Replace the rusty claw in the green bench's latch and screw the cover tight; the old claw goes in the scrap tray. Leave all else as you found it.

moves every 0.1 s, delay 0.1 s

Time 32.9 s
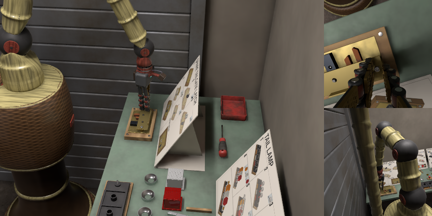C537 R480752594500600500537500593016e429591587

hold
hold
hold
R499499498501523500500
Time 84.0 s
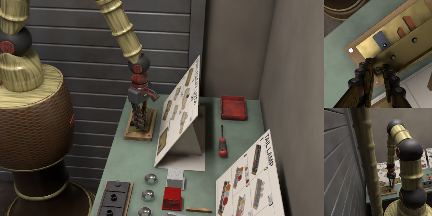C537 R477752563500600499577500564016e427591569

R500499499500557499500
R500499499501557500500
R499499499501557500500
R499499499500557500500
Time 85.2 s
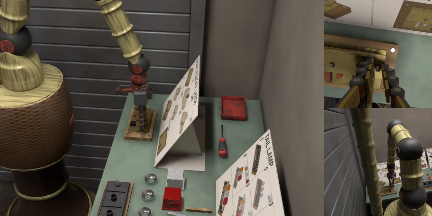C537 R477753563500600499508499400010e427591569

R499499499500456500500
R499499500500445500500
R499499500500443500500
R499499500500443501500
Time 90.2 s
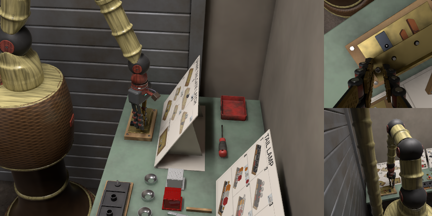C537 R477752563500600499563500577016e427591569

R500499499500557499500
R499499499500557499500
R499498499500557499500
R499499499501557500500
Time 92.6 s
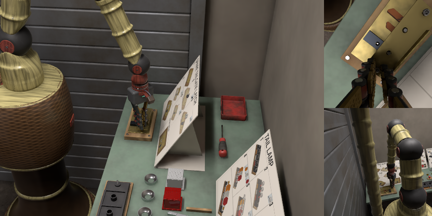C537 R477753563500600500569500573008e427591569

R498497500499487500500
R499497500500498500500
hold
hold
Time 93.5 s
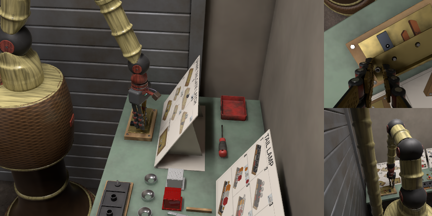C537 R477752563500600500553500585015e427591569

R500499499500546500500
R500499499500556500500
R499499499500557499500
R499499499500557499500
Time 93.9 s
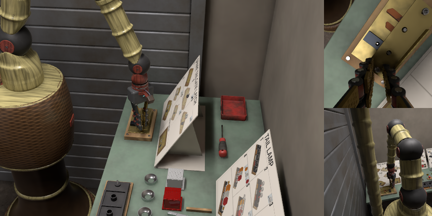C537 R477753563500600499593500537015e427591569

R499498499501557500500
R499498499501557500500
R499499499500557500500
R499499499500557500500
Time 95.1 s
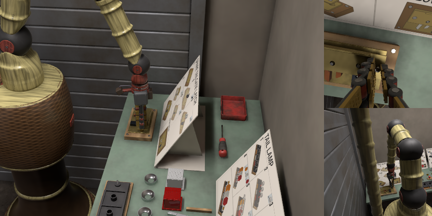C537 R477753563500600499521499402009e427591569

R499498500500443500500
R499498500500443501500
R499498500500443501500
R498498500500443500500
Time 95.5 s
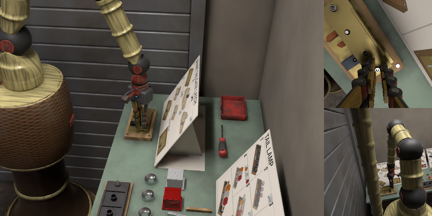C537 R477753563500600500586500448008e427591569

R498497500500443500500
R498497500500443500500
R499497500500443500500
R498498500500443500500
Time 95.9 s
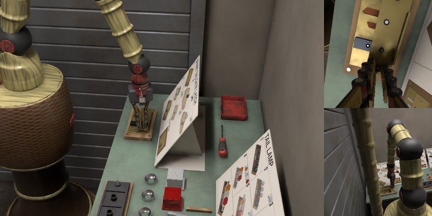C537 R477752563500600500596500529008e427591569

R498498500500447500500
R498498500500466500500
R499498500500487500500
hold
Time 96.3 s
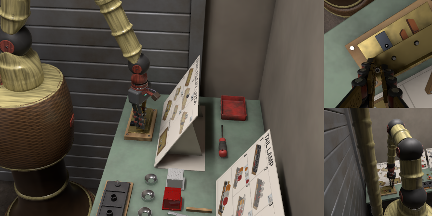C537 R477752563500600500553500585008e427591569

hold
R500500499
R500500499500500500507
R498500500
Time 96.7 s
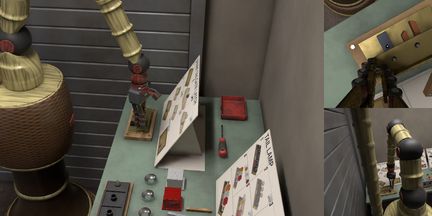C537 R477752563500600500552500585008e427591569

hold
hold
hold
hold
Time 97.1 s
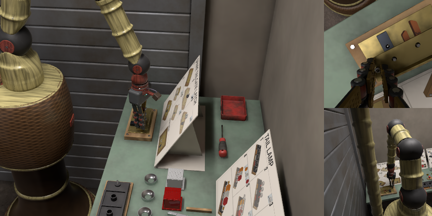C537 R477753563500600500552500585015e427591569

R500497499
R500491499
R500484501500504499500
R503483508500517499500
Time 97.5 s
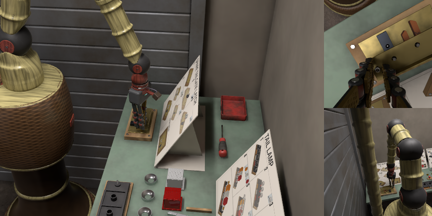C537 R477751563500600500553500585015e425589570

R506487514500531500500
R508493518500539501500
R509498519500541500500
R509499519500542500500
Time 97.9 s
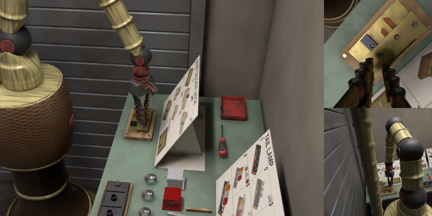C537 R479746568500600499581500559015e425588573

R509500517501541499500
R507505515501536499500
R504512512501529500500
R503514507500517500500
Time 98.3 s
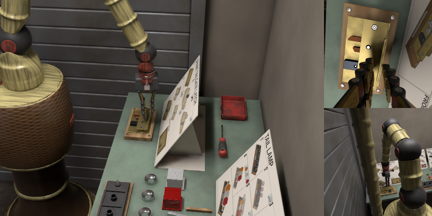C537 R483748576500600499600500505015e427590577

R501511501500506499484
R498506499
hold
hold
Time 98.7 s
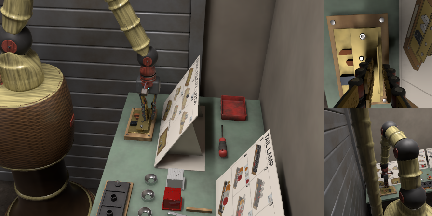C537 R484753578500600499599500490015e431593578

hold
hold
hold
hold
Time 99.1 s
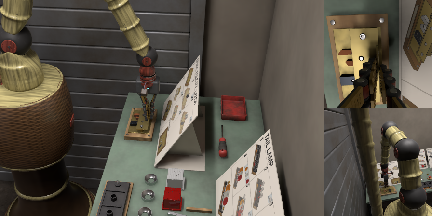C537 R484753578501600499600499490004e430593578

hold
hold
R498497499
R498495499
R498493499
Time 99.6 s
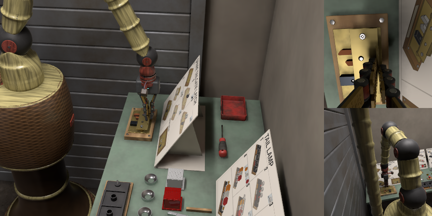C537 R484753578501600499599499490004e430593578

R498491499
R499491499
R499492499
R500493500
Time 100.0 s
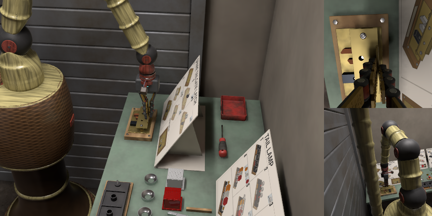C537 R484750578501600499600499490004e429591578

hold
hold
R499497499
hold
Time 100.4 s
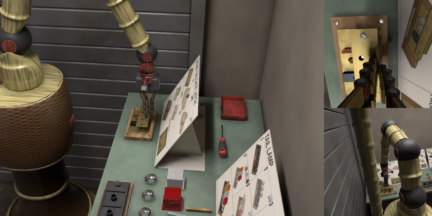C537 R484749578500600499600499490004e428591578

hold
hold
R499490499
R499483497
R497478487
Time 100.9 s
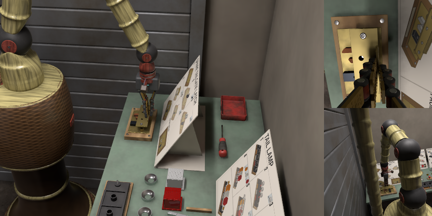C537 R484748578500600499600500490004e428590578

R495480474
R494486463
R492494457500500501500
R492498455
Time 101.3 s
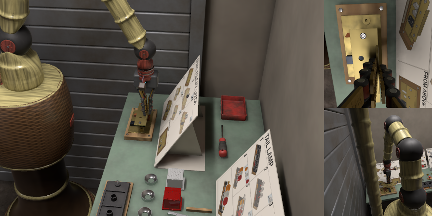C537 R483741569501600500600499490004e423585573

R492498455
R492497456
R491498456
R492500457
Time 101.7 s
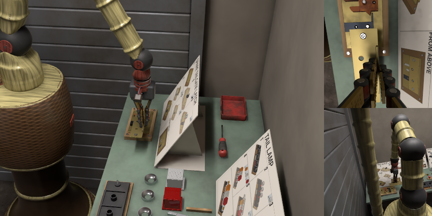C537 R480741550500600500600500490004e421585563

R492503459
R493508464
R494513471
R496519481
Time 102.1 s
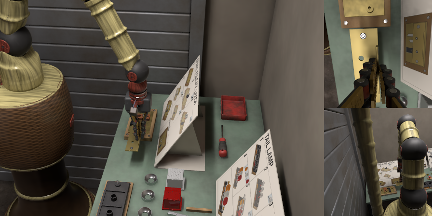C537 R477743533500600500600500490004e421587554

R497523490
R498525497
R500523500
R499518501
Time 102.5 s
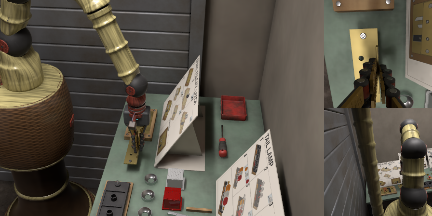C537 R476753527500600500600500490004e426594549

R499512501
R499505501
R499500501
hold
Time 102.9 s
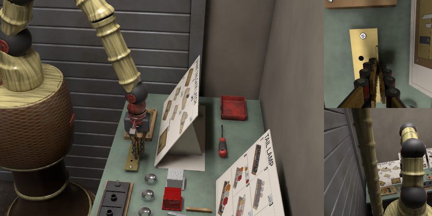C537 R476760527500600500600500490004e429599547

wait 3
R500497502
hold
R499497501
hold
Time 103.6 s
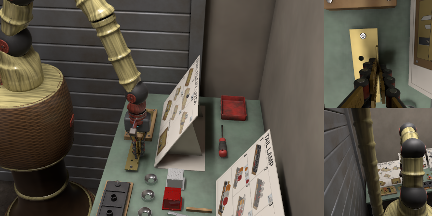C537 R476760527500600500600500490004e429598548

hold
hold
R499500501
R499502501
R499502500
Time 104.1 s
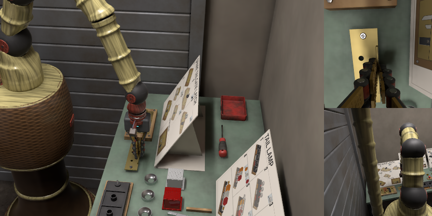C537 R476760527500600500600500490004e429599547

R499501500
R499501501
R499501501
R499500501
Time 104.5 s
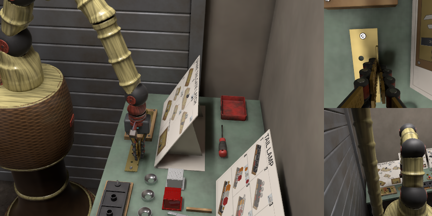C537 R476762527500600500600500490004e430600547

R499500500
R499500500
R499501501
R499501501
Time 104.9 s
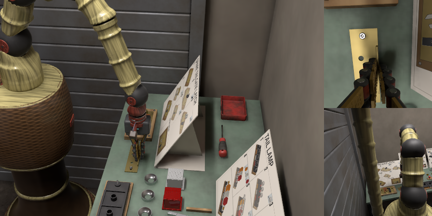C537 R476763527500600500600500490004e431601547

R499498501
hold
hold
hold
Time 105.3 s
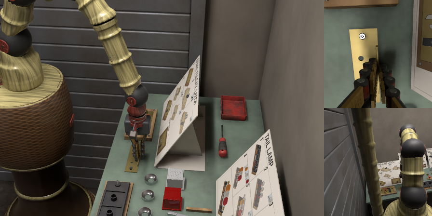C537 R476763527500600500600500490004e431601547

hold
hold
R499498500500500500510
hold
hold
R499498501
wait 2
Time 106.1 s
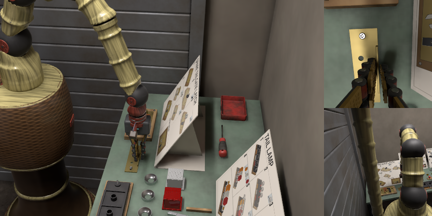C537 R476763527500600500600500490015e431601547

hold
R499492500
R499484500
R499472502500501499500
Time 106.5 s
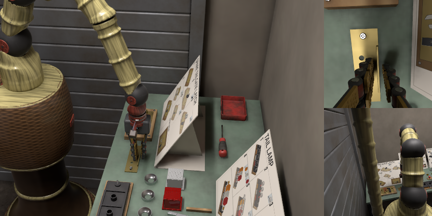C537 R476761527500600500600500490016e430600547

R498465505500503500500
R499465516500512500500
R498472530500523500500
R497483542500532500500
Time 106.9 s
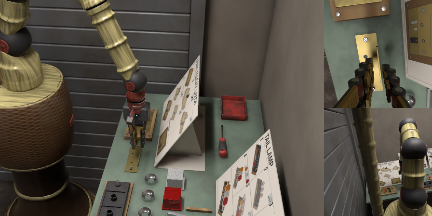C537 R476748531501600499598499478016e424591551

R496492548501537500500
R496498551501539501500
R496499551501539501500
R496499551501539500500
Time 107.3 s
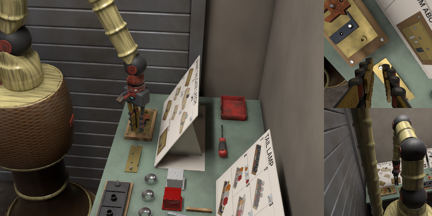C537 R475745551500600499572499431016e421586562

R495499551501540499500
R495499551502540499500
R496499550502539500523
R496504543502534500500
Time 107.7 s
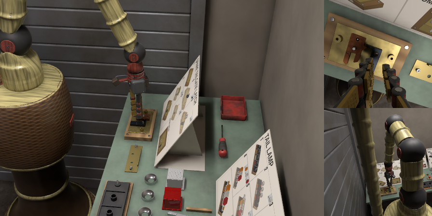C537 R473745573500600499523499403016e420585574

R497510534501527500500
R497513520501516500500
R498512507
R499507500502501500500
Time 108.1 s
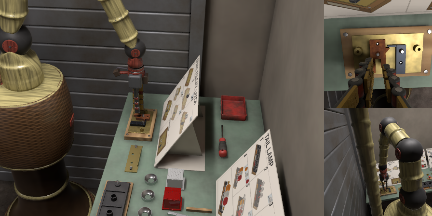C537 R472749585500600499490499400016e422587582

R499502498
R499499499
hold
hold
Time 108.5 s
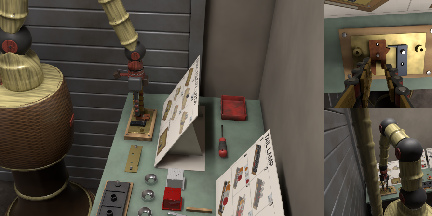C537 R472751585500600500490500401028e424588582

hold
hold
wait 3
R499499498
hold
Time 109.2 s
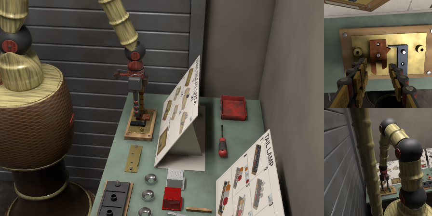C537 R472751585500600500490500401039e424588582

R499498498
hold
hold
R499500499
R499502499
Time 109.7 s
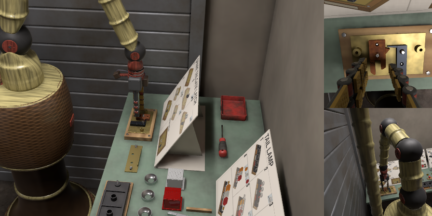C537 R472751585500600500490500401039e424588581

R499503499
R500503499
R500503499500501499500
R499504499
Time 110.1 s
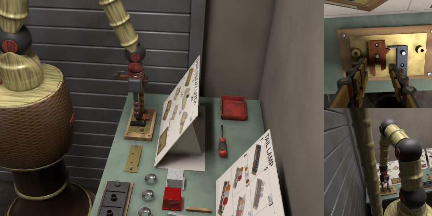C537 R472752585500600500490500401039e425589581

R498504499
R499504499
R499504499
R498504499
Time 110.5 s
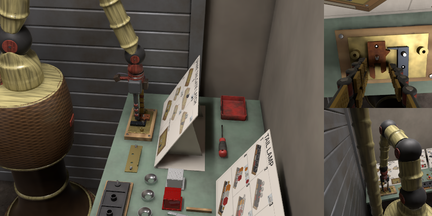C537 R472755584500600500489500401039e426591581

R499503499
R499503499
R499503499
hold
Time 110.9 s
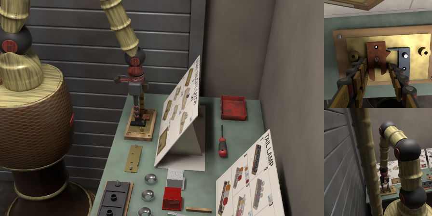C537 R472757584500600500489500401039e427592581

hold
R499498500500500500490
R499498500500500500483
hold
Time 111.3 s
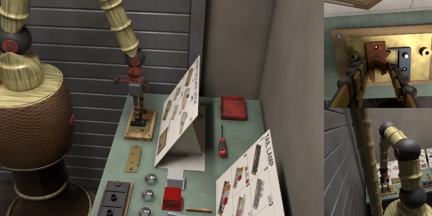C537 R472757585500600500489500401039e428593582

hold
hold
hold
hold
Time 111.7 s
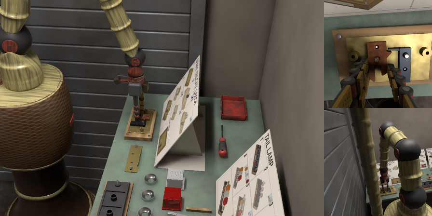C537 R472757585500600500489500401032e428593582

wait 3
R499496499
R499493499
R500489499
R499487499
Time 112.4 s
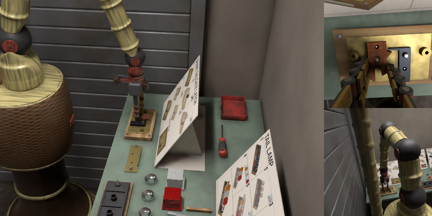C537 R472756585500600500489500401031e426591581

R499486499
R499485499
R499485499500505500500
R500487499500511500500
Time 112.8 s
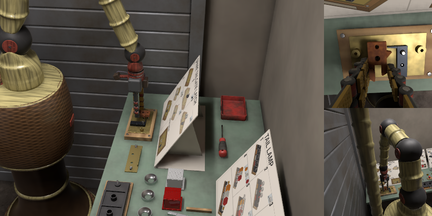C537 R472751585500600500489500401031e424589581

R499490499500522500500
R499491499500531500500
R499492500500535500500
R499492500500536500500
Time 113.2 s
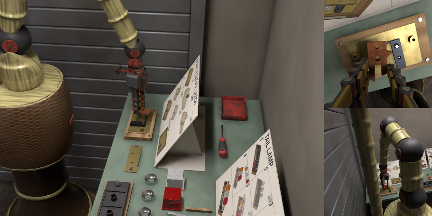C537 R472747584500600500454500411031e421586581

R499492499500536500500
R499492499500536499500
R498492499500536499500
R498492499501536500500
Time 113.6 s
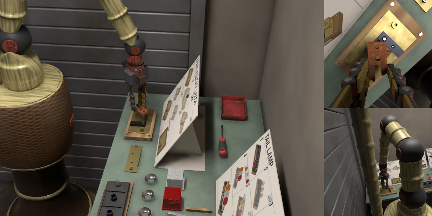C537 R472745585500600499419500441031e420585581

R500492499501536500500
R500493499500535500500
R500493499500529500500
R499494500500521499500
